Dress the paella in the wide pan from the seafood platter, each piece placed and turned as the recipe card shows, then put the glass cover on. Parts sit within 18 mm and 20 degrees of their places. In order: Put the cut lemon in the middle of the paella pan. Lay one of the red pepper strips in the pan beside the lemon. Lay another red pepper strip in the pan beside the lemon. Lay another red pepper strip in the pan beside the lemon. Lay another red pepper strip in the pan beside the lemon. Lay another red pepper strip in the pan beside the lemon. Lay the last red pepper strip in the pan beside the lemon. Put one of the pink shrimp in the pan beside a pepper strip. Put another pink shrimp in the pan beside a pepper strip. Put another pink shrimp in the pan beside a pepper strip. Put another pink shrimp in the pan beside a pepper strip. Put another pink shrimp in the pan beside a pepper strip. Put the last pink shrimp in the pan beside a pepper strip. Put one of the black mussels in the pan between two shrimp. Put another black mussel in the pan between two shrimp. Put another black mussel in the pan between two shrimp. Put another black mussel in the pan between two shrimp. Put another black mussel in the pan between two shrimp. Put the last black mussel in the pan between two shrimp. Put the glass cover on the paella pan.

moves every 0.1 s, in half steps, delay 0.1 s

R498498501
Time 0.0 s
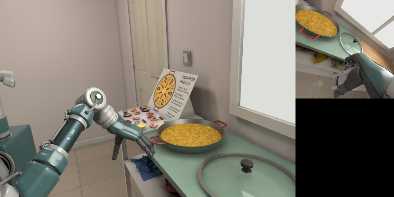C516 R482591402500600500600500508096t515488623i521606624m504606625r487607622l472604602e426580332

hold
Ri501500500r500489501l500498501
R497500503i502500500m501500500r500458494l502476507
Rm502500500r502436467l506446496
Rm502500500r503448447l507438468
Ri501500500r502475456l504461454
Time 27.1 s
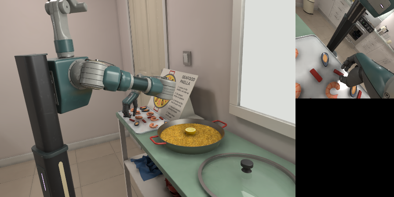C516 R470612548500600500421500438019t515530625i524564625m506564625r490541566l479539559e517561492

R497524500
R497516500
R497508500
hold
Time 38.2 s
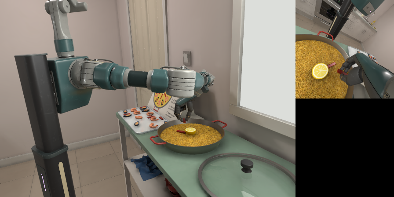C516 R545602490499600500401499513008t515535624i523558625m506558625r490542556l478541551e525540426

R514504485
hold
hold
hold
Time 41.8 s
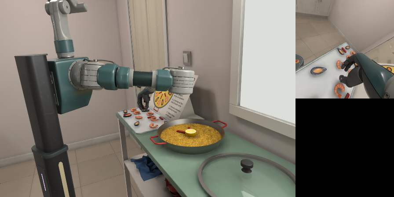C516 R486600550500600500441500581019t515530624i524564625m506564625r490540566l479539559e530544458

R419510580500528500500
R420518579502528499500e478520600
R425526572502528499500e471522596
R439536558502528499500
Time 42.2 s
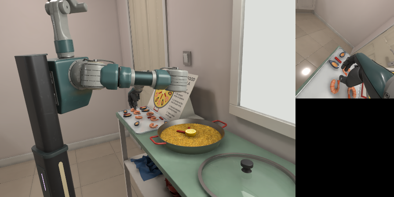C516 R470603567499600500459500591019t515530624i524564625m506564625r490540566l479539559e526548480

R456540541502528499500
R479528521502518499500
R492510507
hold
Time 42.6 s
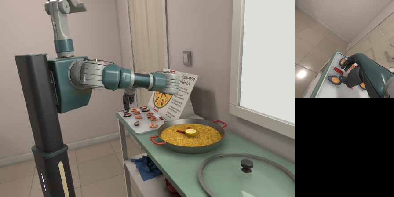C516 R462609574499600500473499596019t515530624i524564625m506564625r490540566l479539559e522554487

hold
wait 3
R497502500
hold
hold
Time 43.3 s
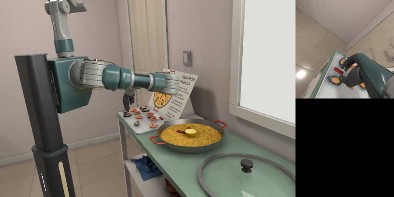C516 R462609574500600501473499596019t515530624i524564625m506564625r490540566l479539559e522554487

hold
R491498502t500505500i500496500m500495500
R484498506
R479500510t500505500i500496500
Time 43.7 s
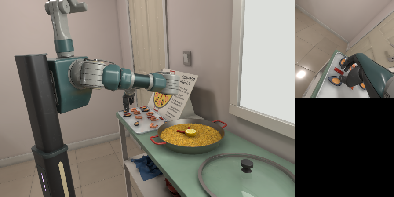C516 R461609575500600501473499596013t515533625i524561625m506560625r490540566l479539559e521554488

R481502508500498500500t500504500i500496500m500497500
R488512505t500504499i500499500
R493522501t500501500i500499500
R496524498t500502500i500499500
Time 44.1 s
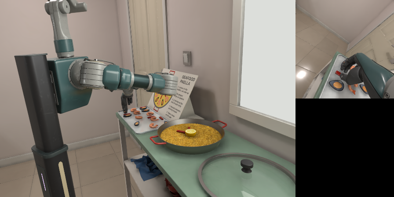C516 R459612576500600501472499596006t515537624i524559625m506557625r490540566l479539559e520556490

R497518500t500505498i500497499m500498499r500500499l500500499
Rt500501500i500499500m500499500r500500501l501500500
R497502500t500498500i500499500
Rm500501501r500500501l500500501
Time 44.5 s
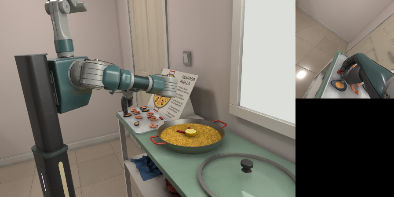C516 R459614576499600501472499596003t515539624i524557625m506556625r490540566l479539559e519557490

hold
hold
Rt500494500i500506500m500506500
Rt500493500i500507500m500507499
hold
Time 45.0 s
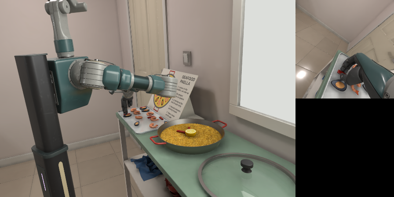C516 R459614576499600501472499596010t515534624i524559625m506560625r490540566l479539560e519558490

Rm500503500
hold
hold
R495500504
R495500510
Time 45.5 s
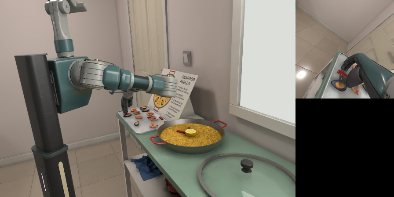C516 R459614576499600501472499596019t515530624i524563625m506564625r490540566l479539560e519558490

R495500507
R497502497
R499508490
R499514493
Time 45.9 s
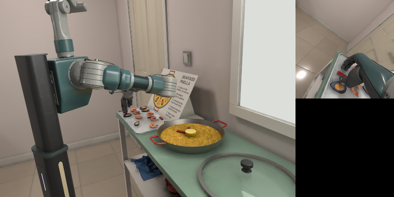C516 R458615577500600501472499596019t515530624i524563625m506564625r490540566l479539560e519558490

R497512497
R497508500
hold
hold
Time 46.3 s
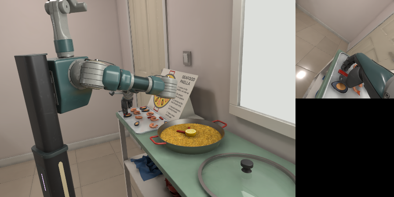C516 R459616576499600501472499596019t515530624i524563625m506564625r490540566l479539560e519559490

hold
Rt500503500i500497500m500496500
Rt500504500i500496500m500495500
Rm500495500
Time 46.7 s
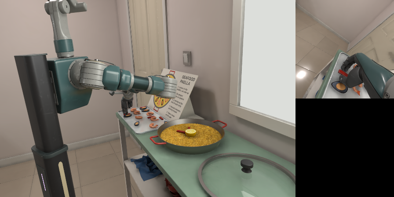C516 R459616576499600501472499596016t515530624i524561625m506561625r490540566l479539560e519559490

Rt500504500i500496500m500495500
R497506500t500505500i500496500
Rt500505500
Rt500502500i500499500
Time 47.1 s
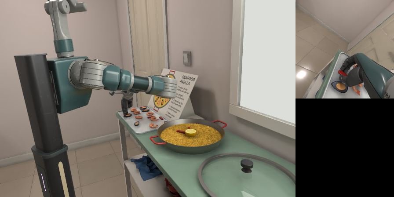C516 R459616576499600501472499596011t515531625i524557625m507557625r490540566l479539560e519559490

Rt500506498i500499499m500498499r500500499l500500499
Rt501510497i499497499m499496498r500500497l501500497
Rt501512497i499496499m499495498
R497504500t501511497i499496499r500500497
R497494500t501511497r500500497l501500497
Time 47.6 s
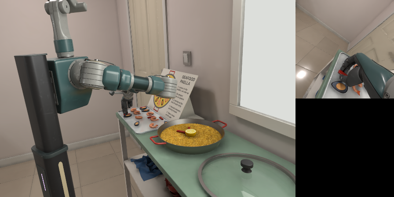C516 R459616576500600500472499596009t515533624i523557625m506556625r490540564l479539557e519559490

R497482500i499495498m500495498r500500497
R497468500r500500497
R502458493r500500497l500500498
R513452478e518464482
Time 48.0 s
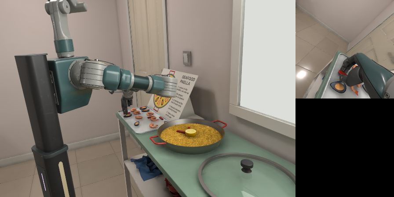C516 R459612576499600501472499596008t515533624i523556625m506556625r491540560l480539555e520556490

R525452458499498498500
R540460436t500511497r500501498l500501498
R553470420500498500500
R559480412
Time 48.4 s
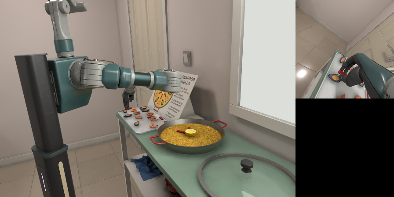C516 R466602566500600501471499596008t515533624i523556625m506556625r491540558l479540552e527549476

R558486411498498501500r499501499l500501499
R556494412
R558498411500498500500
R559500410r500502499l500501500
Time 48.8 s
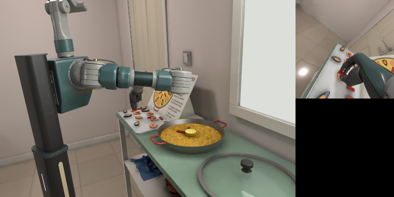C516 R479600547499600501470499596008t515533624i523556625m506556625r490541557l479541551e530545450

R559500410497498500500
R559500412497496500500
R559500412
R559500412500498500500
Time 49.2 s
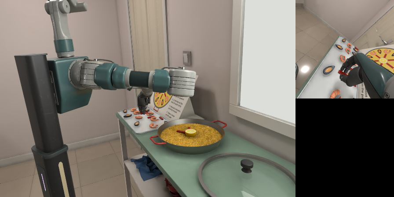C516 R492600527500600500468500595008t515533624i523556625m506556625r490543556l478542551e525539425

R558500411
R559500410
R561498411500498500500
R559500412
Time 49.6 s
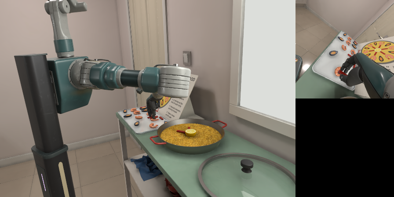C516 R505600508499600501468499595008t515533624i523556625m506556625r490543556l478542551e514533404

R559500412499498498500e447482435
R561502411499496498500e446488441
R561502411
R558504411
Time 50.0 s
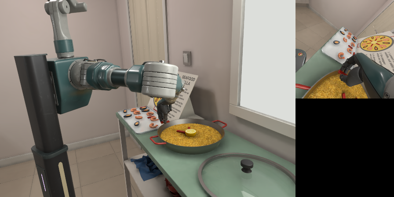C516 R518600489500600501466499594008t515533624i523556625m506556625r490543556l478542551e502529392

R553508418
R546512431497498500500
R535512449
R518508474500498500500
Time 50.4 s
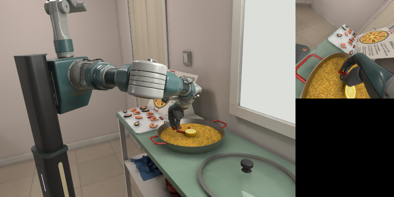C516 R529602472499600500465499594008t515533624i523556625m506556625r490543556l478542551e497528388

hold
hold
hold
hold
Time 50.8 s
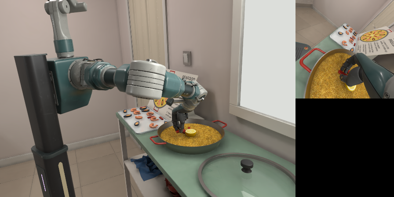C516 R531603470499600501465499593008t515533624i523556625m506556625r490543556l478542551e497528387

R496510501
R493522501
R496528501
R498530501
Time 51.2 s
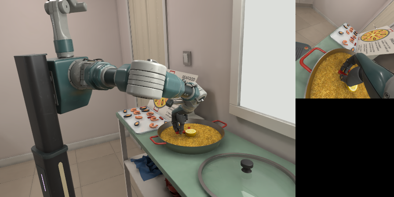C516 R530606470499600501465499593008t515533624i523556625m506556625r490543556l478542551e498528388

R497524500
R497516500
hold
R498502501
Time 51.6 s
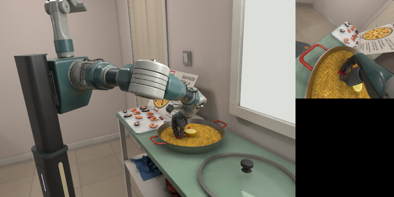C516 R530611470499600501465499593008t515533624i523556625m506556625r490543556l478542551e499528389

hold
hold
R498500501t500505499i500498500m500497499
R498498501t500499500i500499500m500499500
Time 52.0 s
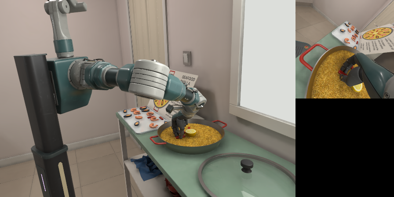C516 R530611470499600500465499594009t515533624i523557625m506556625r490543556l478542551e499528389

R498496501i500501500m500501500
R498490501t500499500i500502500m500502500
R497472500t500499500i500503500m500503500
R494458505t500498500i500503500m500503500
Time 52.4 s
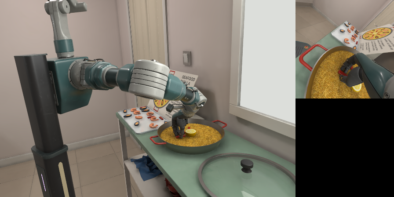C516 R530608470499600501465499593013t515531625i524559625m506558626r490543556l478542551e498528388

R487460527t500497500i500504500m500504500
R479470552t500499500m500505500r500498504l500500503
R470480576i500503500r500499504l501498505
R465486588r500498507l500499503
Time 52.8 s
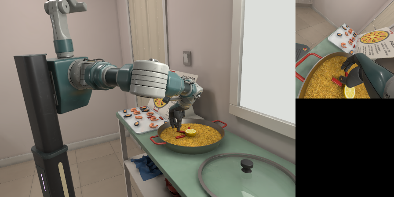C516 R527601480499600500465499593019t514529625i524562625m506563626r490541559l478541554e501528391

R461492596l501498505
R461494599500502500500r500499505l500499504
R461496599r500500502l501499503
R460498598r500500502l500500502
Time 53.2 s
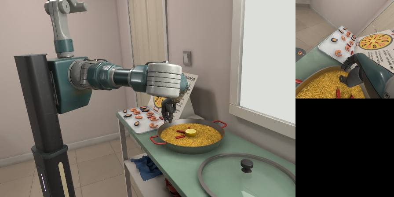C516 R519600501499600500465500594020t515529625i523563625m506564626r490540565l479539559e512532403

R460500598
R460498598e549518579
R460498598
R460500598
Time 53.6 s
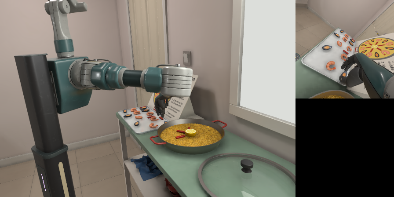C516 R511600522499600500465500594020t515529625i523563625m506564626r490540566l479539560e523537420

R460506595500502500500
R461508596
R462516593
R462524588
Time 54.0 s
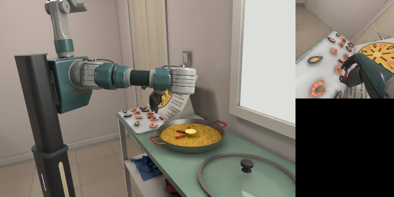C516 R504602543499600500466500594020t515529625i523563625m506564626r490540566l479539560e529541442

R469532569e505518577
R478536548e502514554
R488524523
hold
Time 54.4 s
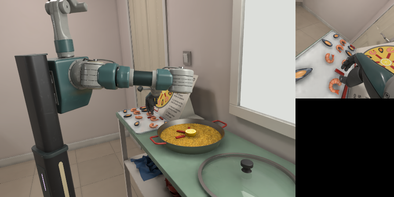C516 R499609554499600500466500594020t515529625i523563625m506564626r490540566l479539560e530544454

hold
hold
hold
hold
R487510503
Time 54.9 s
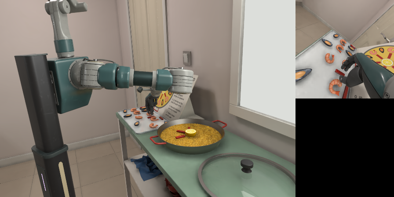C516 R499609554499600500466499594020t515529625i523563625m506564626r490540566l479539560e530545454

R478520505500498500500
R483528504
R491530502
R497526500
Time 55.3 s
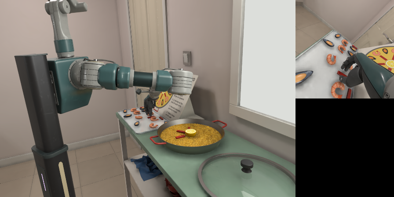C516 R497614555499600500465499594020t515529625i523563625m506564626r490540566l479539560e529547456

R499516498
hold
Rt500501500
hold
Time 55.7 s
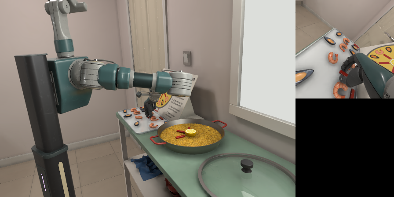C516 R497616555499600500465500594019t515530625i523563625m506564626r490540566l479539560e529548456

Rt501501500
Rt501504500i500498500m500497500
Rt500506500i500495500m500494500
hold
Rt500507499i500495500m500494499
R496506501t500505499i500499500m500498499
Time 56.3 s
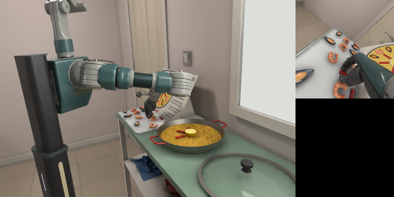C516 R497616555499600500465500594012t515532625i524559625m506559626r490540566l479539560e529548456

Rt501509497i500498499m500497498r500500499l500500499
Rt501513496i499496498m500496498r500500497l501500497
hold
R496504498r500500497
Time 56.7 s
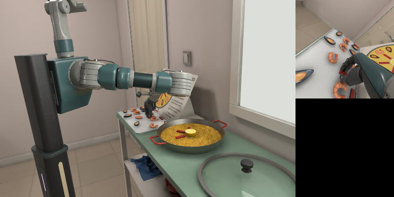C516 R497616555499600500465500594009t515534624i524558625m506558625r490540564l479539558e529548457

R496494498r500500497l501500498
R496484498l500500498
R497470500t501510497m499495498r500500497l500500498
R499460496r500500497l500500498
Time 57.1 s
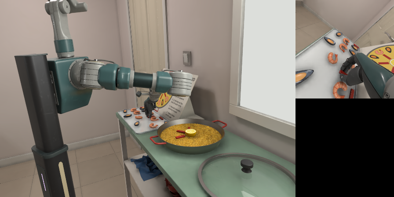C516 R497614555499600500465500594009t515535624i523558625m507558625r490540561l479540555e529547456

R510452481
R524450464r500501497l500501498
R543458442499498498500
R554466425e494470416
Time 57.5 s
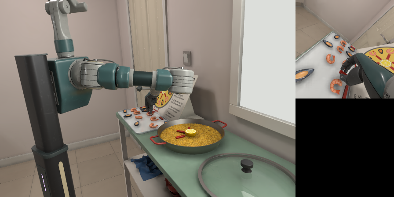C516 R501604549499600500465499594009t515535624i523558625m506558625r491540558l479540553e530542447

R560478417500500500500r499501499l500501499
R562486415
R562494413
R565496413r500502499l500501499
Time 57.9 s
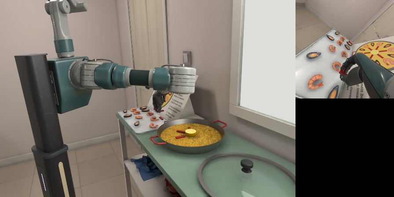C516 R514600531500600501465499594009t515535624i523558625m506558625r490541557l478541552e526538427

R565498413
R565500413
R565500413
R564500411500498500500
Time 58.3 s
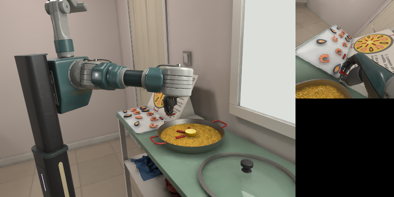C516 R530600510499600500465499594009t515535624i523558625m506558625r490543556l478542551e519535412

R562500413
R562502413
R563504414
R563506417
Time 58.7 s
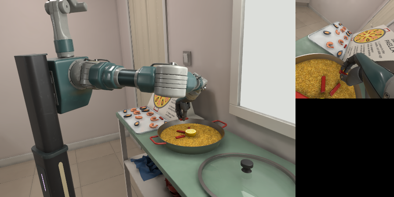C516 R542600494499600501464499593009t515535624i523558625m506558625r490543556l478542551e513533404

R552510429
R540512445
R521508469
hold
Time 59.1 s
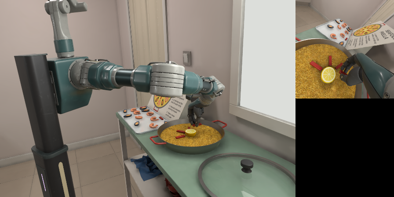C516 R553603480499600501464499593009t515535624i523558625m506558625r490543556l478542551e512532402

hold
R496498501499500498500
hold
hold
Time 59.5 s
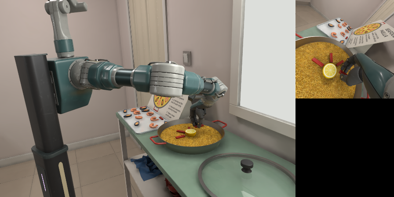C516 R553603479500600500464500593009t515535624i523558625m506558625r490543556l478542551e512532402

hold
hold
Rt500509498m500495498
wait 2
R497508500
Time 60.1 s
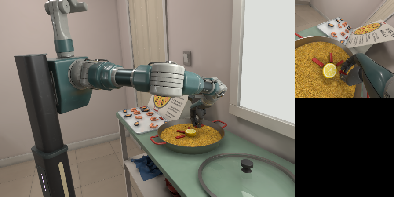C516 R553603479500600500464500593009t515534625i523558625m506558625r490543556l478542551e512532402

R497520500
R497528500
R498530501
R497524500
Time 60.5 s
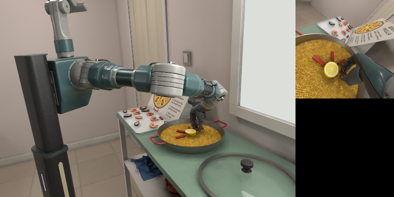C516 R554608479500600500464500593009t515534625i523558625m506558625r490543556l478542551e513533403

R497516500
hold
hold
Rt500507498i500497499m500496499
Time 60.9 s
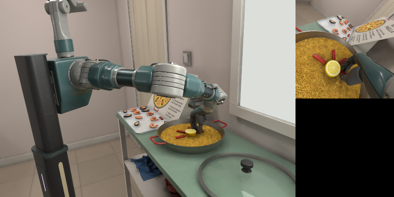C516 R554610479500600500464500593009t514534625i523558625m506558625r490543556l478542551e513533403

R497498500t500503500i500499500m500499500
R497494500t500499500i500501500m500501500
R497488500t500499500i500501500
R497472500t500498500i500502500m500502500
